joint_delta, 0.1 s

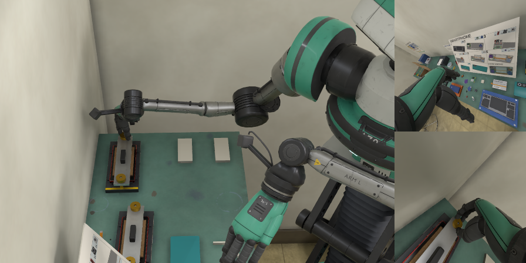R joints 0 30 39 88 -11 -97 78, 258 -679 55, 1 -1 -100, -49 -87 0, 16, tips 8 32 123, 25 62 125, 6 64 125, -10 42 56, -22 42 51. L joints 103 21 -90 101 64 -86 82, 490 -36 314, 0 0 -100, -100 0 0, 96, tips 15 12 123, 21 -106 124, 4 -106 125, -13 -107 122, -28 -104 102. Torso joints 319. Base. Camera 1017 326 1183, -54 -51 -67, -68 73 1

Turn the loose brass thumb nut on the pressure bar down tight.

R495501502505506507489486t503504499i499498499m499498499r500500501l501499500
